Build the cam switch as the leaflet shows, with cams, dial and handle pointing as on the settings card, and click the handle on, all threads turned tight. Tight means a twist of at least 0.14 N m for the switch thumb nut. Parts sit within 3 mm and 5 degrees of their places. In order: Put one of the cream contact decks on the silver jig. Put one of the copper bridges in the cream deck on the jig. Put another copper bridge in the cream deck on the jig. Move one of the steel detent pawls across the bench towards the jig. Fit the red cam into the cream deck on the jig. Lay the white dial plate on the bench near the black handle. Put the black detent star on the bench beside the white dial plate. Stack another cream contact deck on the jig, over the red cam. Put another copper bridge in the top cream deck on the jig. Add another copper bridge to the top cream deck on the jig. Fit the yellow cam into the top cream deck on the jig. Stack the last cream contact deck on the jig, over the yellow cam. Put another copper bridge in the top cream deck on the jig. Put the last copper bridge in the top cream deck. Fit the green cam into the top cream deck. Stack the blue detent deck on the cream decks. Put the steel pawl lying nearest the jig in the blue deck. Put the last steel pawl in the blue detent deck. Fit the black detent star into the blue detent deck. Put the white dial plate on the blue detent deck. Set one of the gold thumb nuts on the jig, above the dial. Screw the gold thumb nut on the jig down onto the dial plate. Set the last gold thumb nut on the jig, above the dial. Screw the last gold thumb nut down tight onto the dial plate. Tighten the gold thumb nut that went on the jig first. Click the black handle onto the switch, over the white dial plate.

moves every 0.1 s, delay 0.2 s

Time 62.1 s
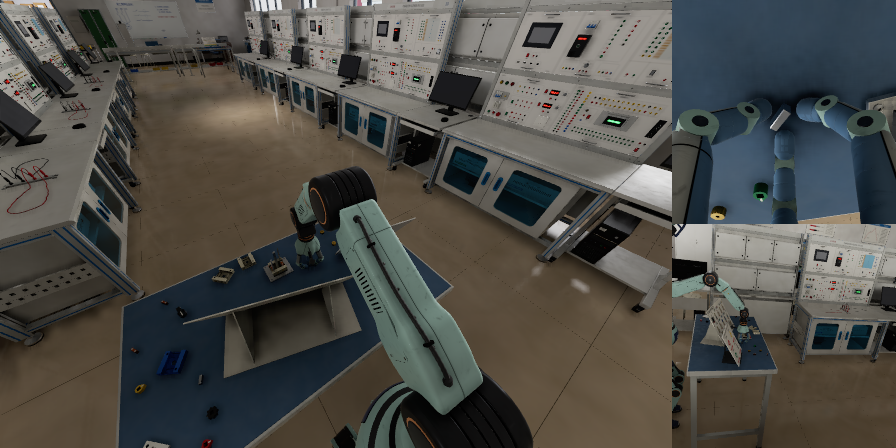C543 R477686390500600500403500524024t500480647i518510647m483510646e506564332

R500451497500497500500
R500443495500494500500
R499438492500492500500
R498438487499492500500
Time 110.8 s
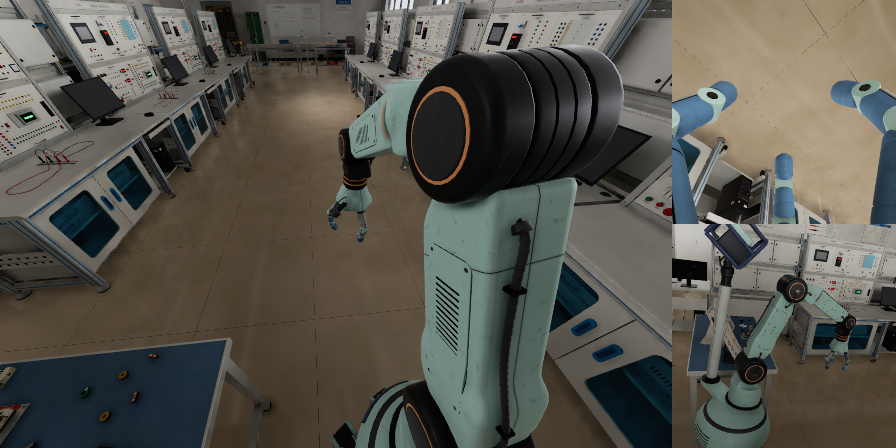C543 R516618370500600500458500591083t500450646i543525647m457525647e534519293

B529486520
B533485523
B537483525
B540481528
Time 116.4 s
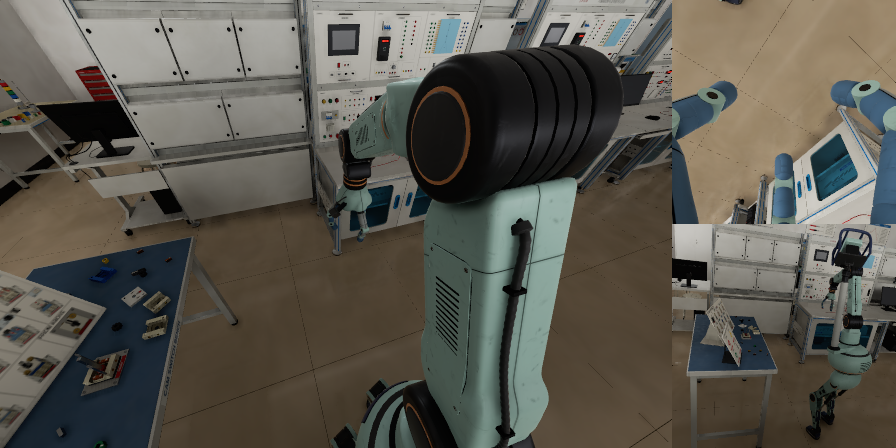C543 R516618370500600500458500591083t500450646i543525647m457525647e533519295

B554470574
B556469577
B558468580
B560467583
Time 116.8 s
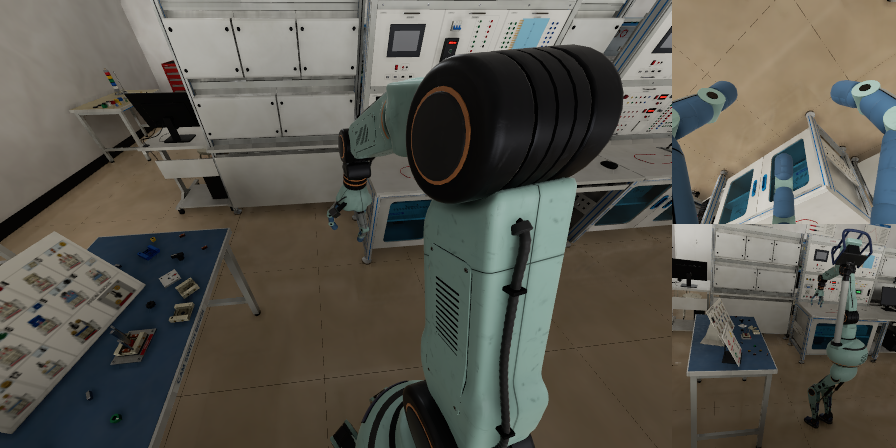C543 R516618370500600500458500591083t500450646i543525647m457525647e533519293

B560467583
B561467583
B562466585
B562466585
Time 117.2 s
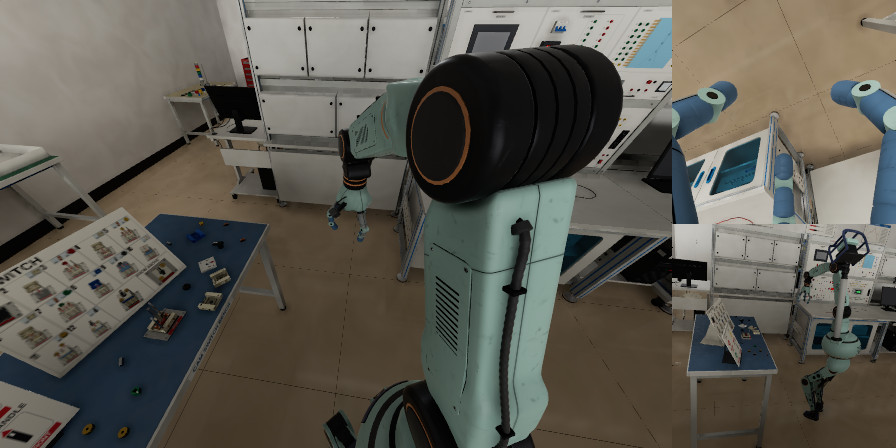C543 R516618370500600500458500591083t500450646i543525647m457525647e533519293

B562466585
B562466585
B560467583
B560467582
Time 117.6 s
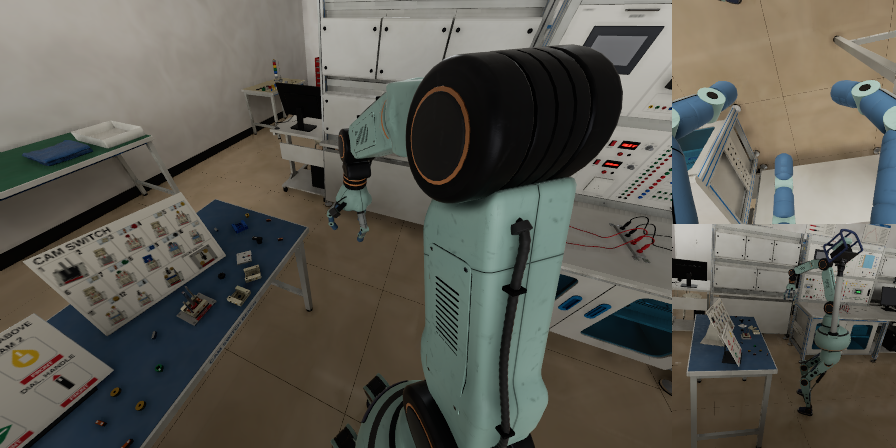C543 R516618370500600500458500591083t500450646i543525647m457525647e532519296

B559468581
B556469577
B555469576
B553470573
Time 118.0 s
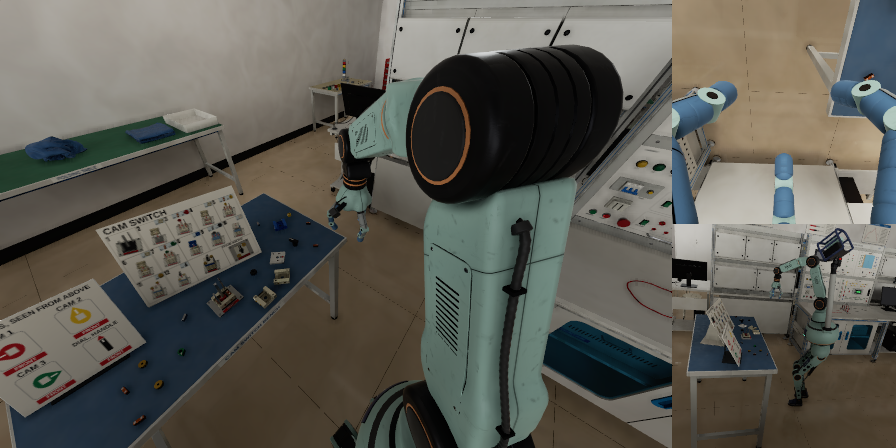C543 R516618370500600500458500591083t500450646i543525647m457525647e532519296

B550472570
B548473567
B546474564
B543475559
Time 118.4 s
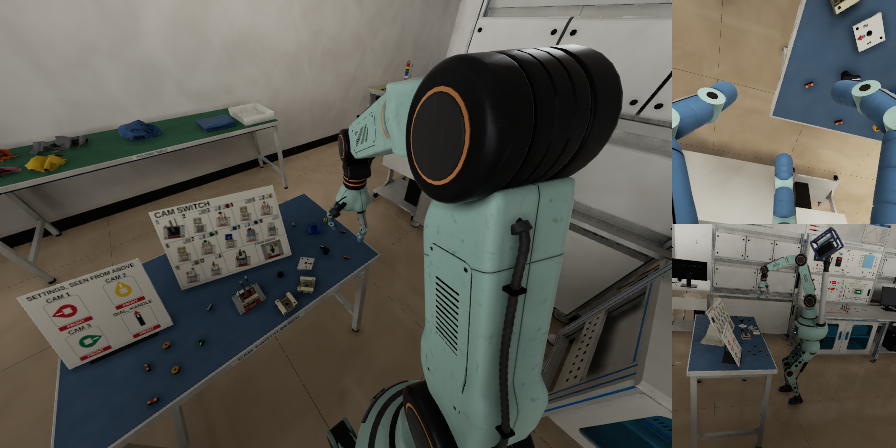C543 R516618370500600500458500591083t500450646i543525647m457525647e533519295

B539477555
B536479550
B532481544
B528483539
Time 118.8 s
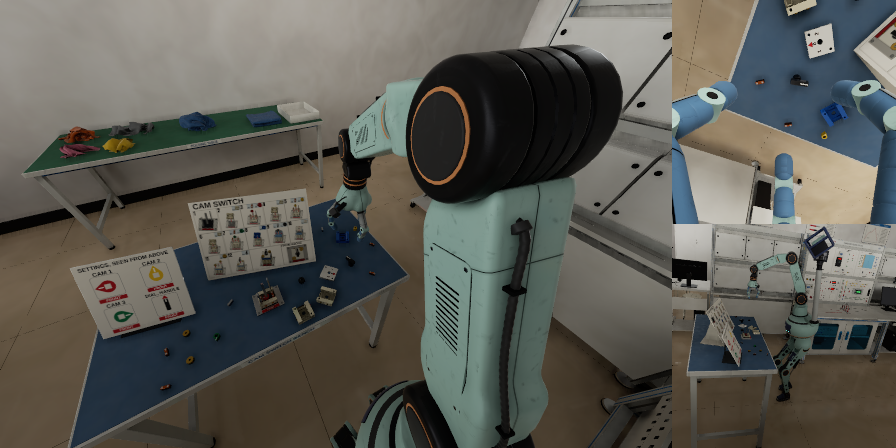C543 R516618370500600500458500591083t500450646i543525647m457525647e533519294

B524485535
B521487530
B517490523
B513492518
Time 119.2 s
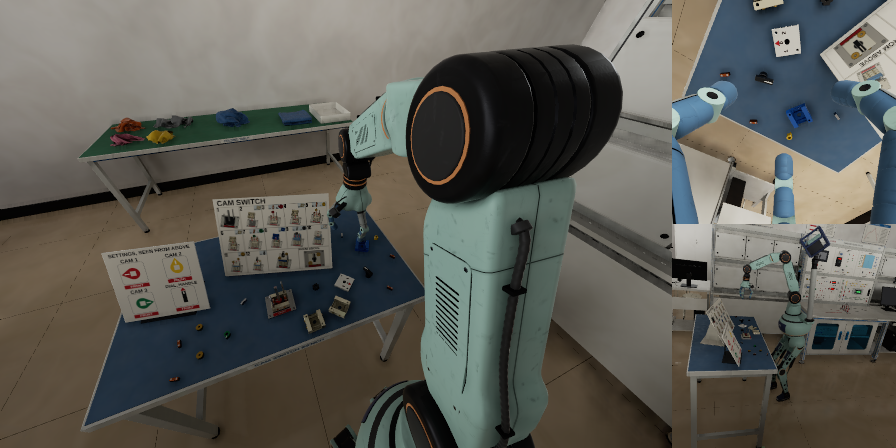C543 R516618370500600500458500591083t500450646i543525647m457525647e533519293

B508494512
B504497506
hold
hold
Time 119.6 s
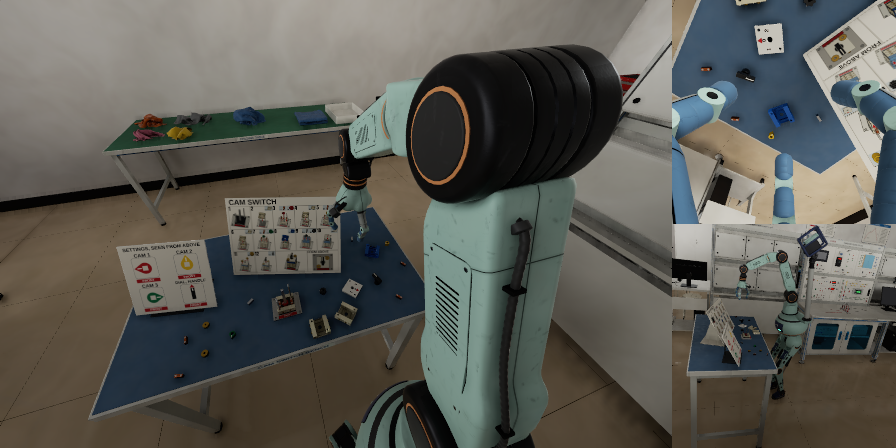C543 R516618370500600500458500591083t500450646i543525647m457525647e534519292

hold
hold
hold
B496501500
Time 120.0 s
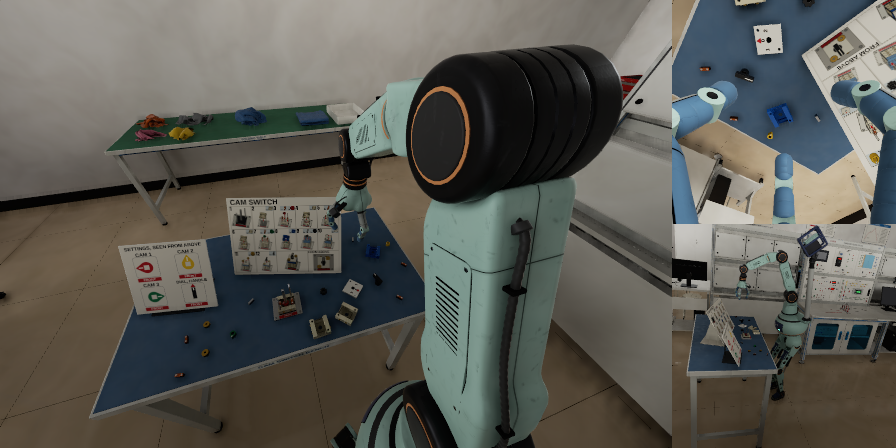C543 R516618370500600500458500591083t500450646i543525647m457525647e534519293

B487505500
B480509501
B481508501
B490504500
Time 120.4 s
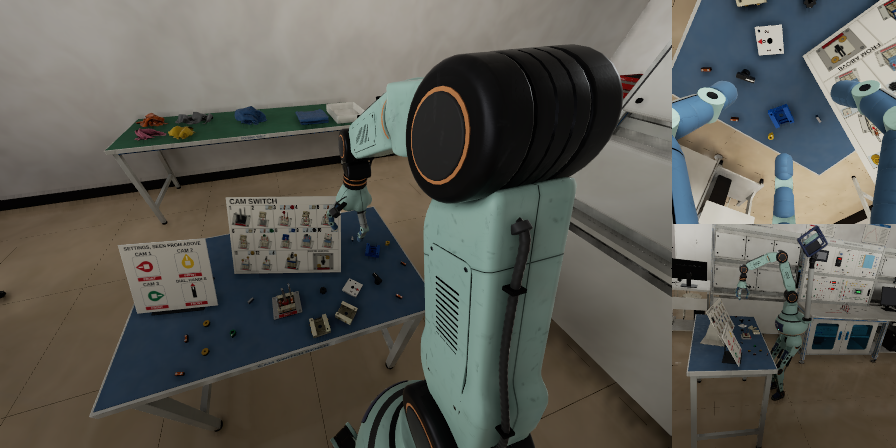C543 R516618370500600500458500591083t500450646i543525647m457525647e534519292

hold
hold
hold
hold
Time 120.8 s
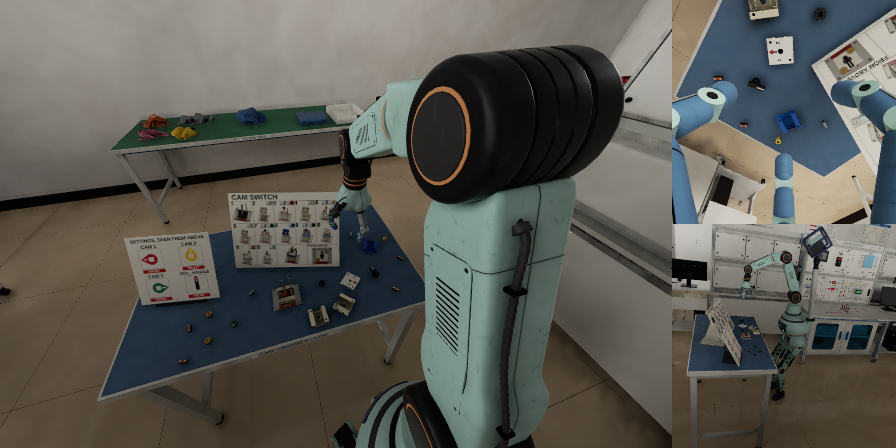C543 R516618370500600500458500591083t500450646i543525647m457525647e534519292

hold
hold
R499500499
R498500486
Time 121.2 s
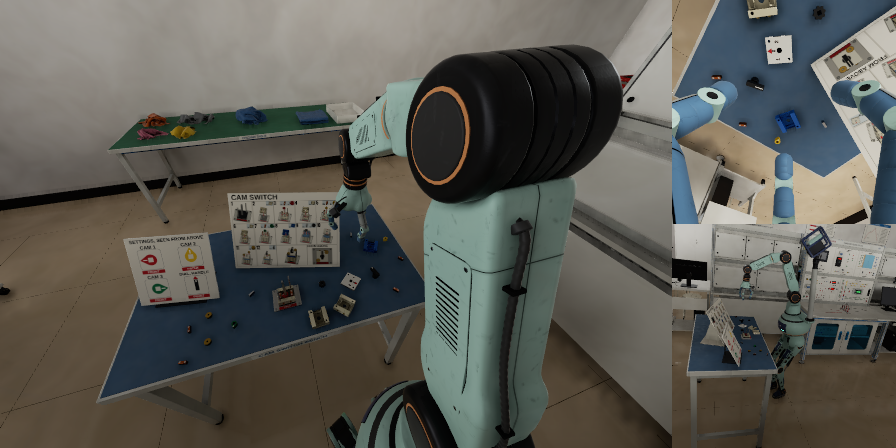C543 R516618370500600500458500591083t500450646i543525647m457525647e534519293

R496502472
R495512461500501500500
R494523457500502500500
R495536463
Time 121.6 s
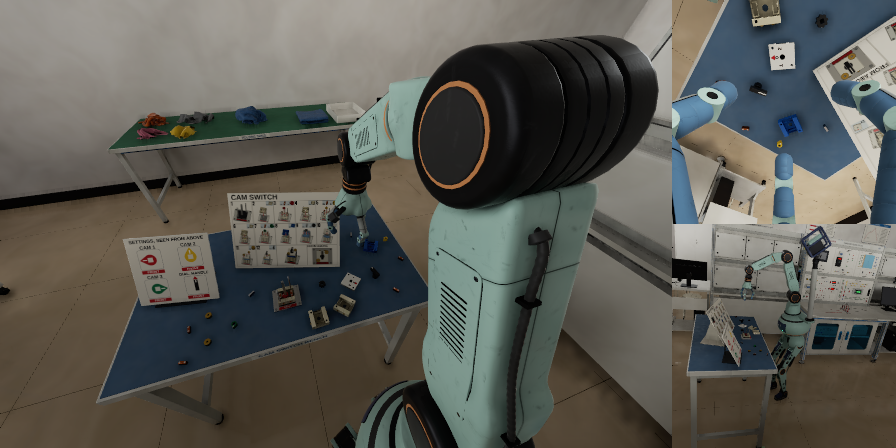C543 R514620360500600501458499591083t500450646i543525647m457525647e535516285

R495546471499502500500
R496552480
R498555486500502500500
R499556490500502501500
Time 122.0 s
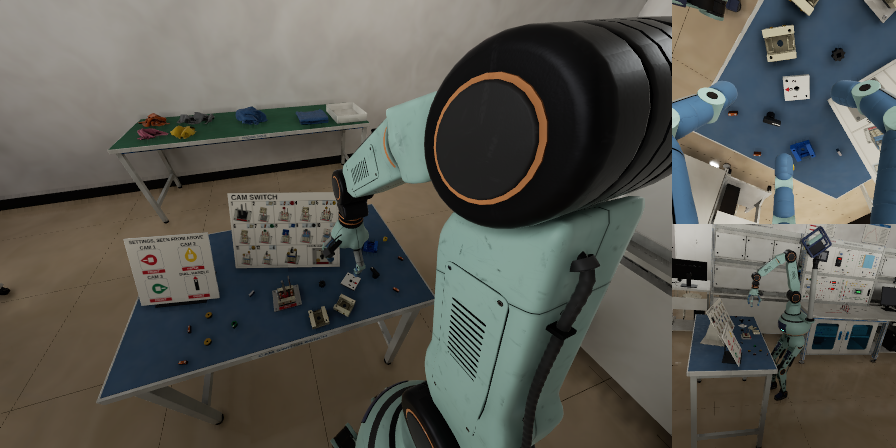C543 R512636347500600500461500592083t500450646i543525647m457525647e533517286

R499555493
R499555496500501500500
R500550498
R500540498500501500500
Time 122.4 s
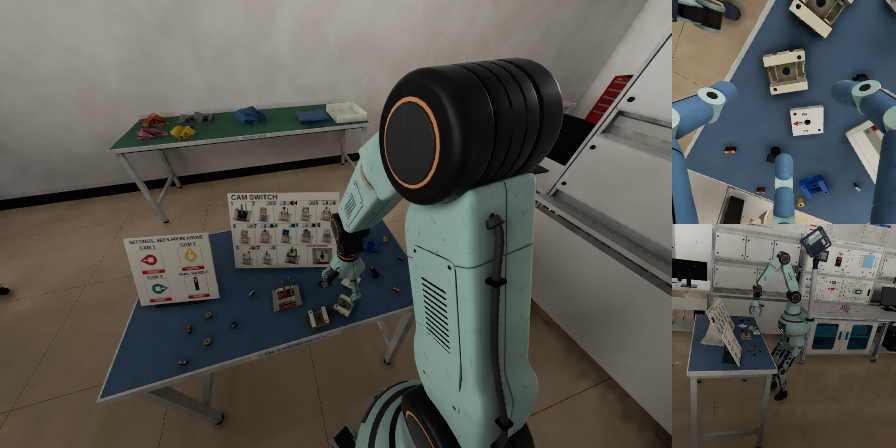C543 R512664343500600500463500593084t500450646i543525647m457525647e526525302

R500529499
R500515500
hold
hold
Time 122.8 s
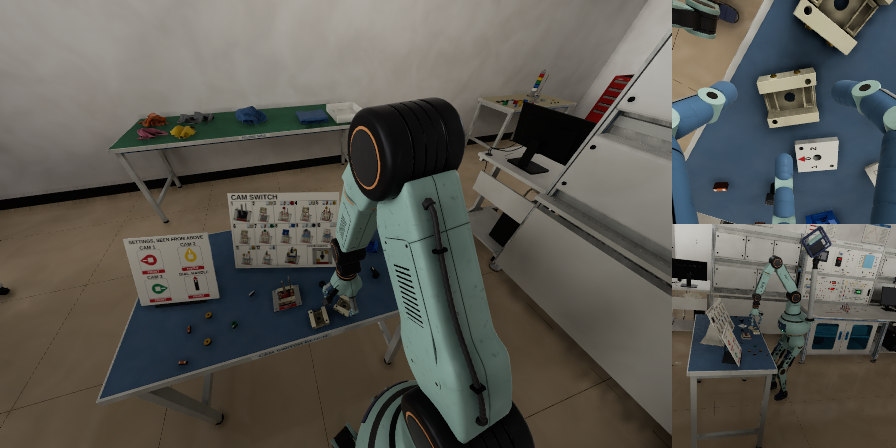C543 R512677342501600499464501593084t500450646i543525647m457525647e522533312

hold
R500508501501501500500
R500516502
R499520502500501501500
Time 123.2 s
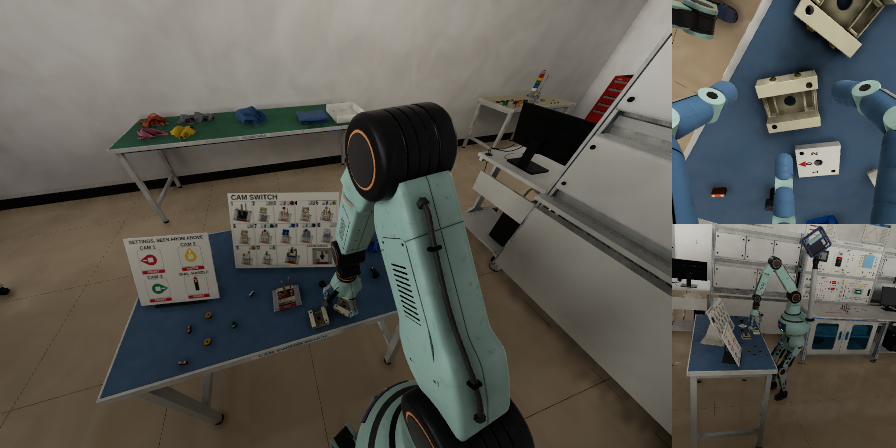C543 R512678343500600500465500594084t500450646i543525647m457525647e521534314

R499518501
R500513500500500500500
R501507500
R500502500
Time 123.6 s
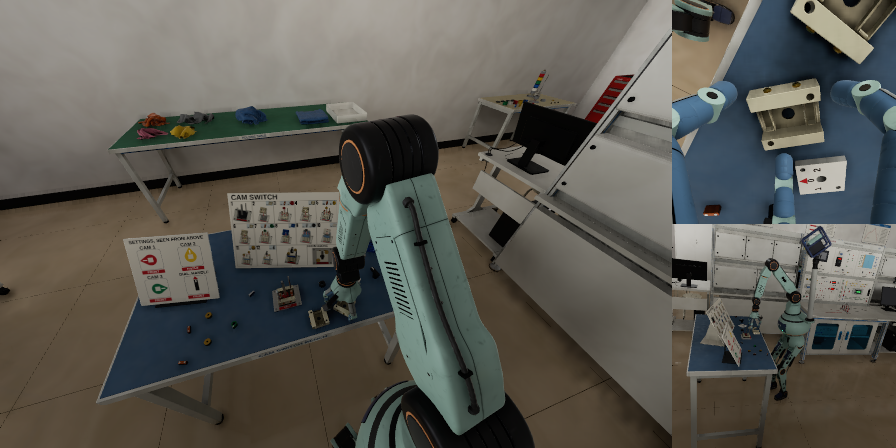C543 R512685343500600500465500594084t500450646i543525647m457525647e519539319

hold
Rt500505500i496498500m504498500
hold
Rt500505500i496498500m504498500
Rt500505500i496498500m504498500
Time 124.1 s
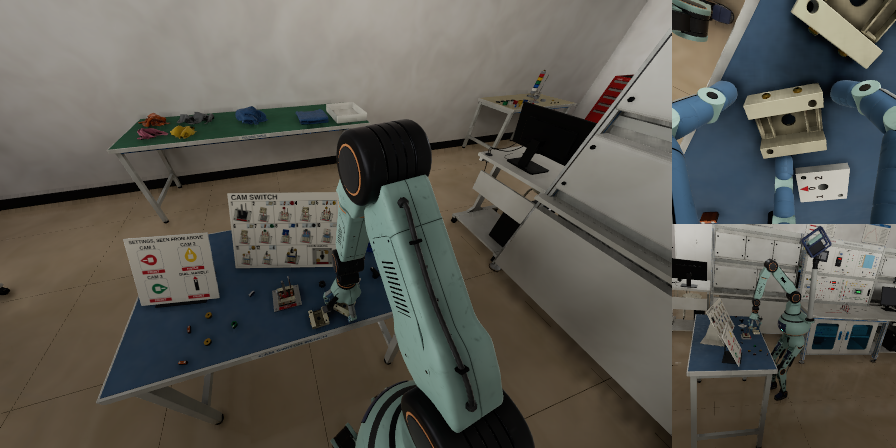C543 R512686343500600500465500594078t500454646i541523647m459524647e519540319

Rt500505500i496498500m504498500
Rt500505500i496498500m504497500
Rt500505500i496498500m504497500
Rt500499500i496497500m500499500
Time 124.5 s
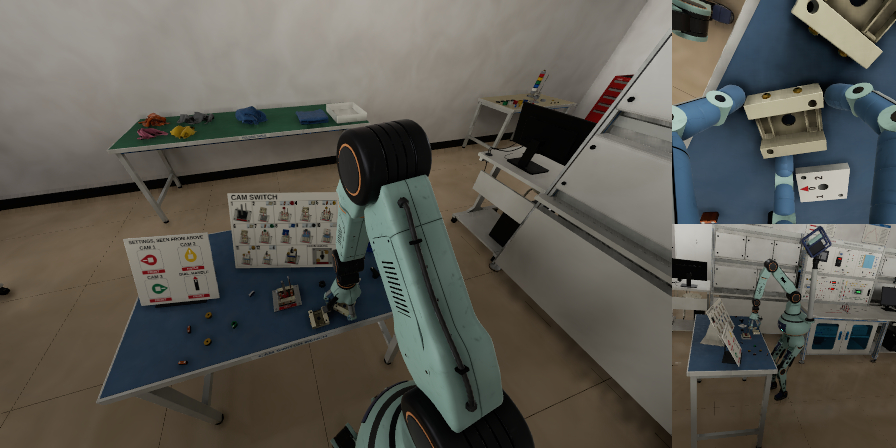C543 R512686343500600500465500594068t500459647i537521647m463521647e519540319

Rt500503499i496497499m504498499
Rt500506498i493495498m508496498
Rt500507499i494496499
Ri493496499
hold
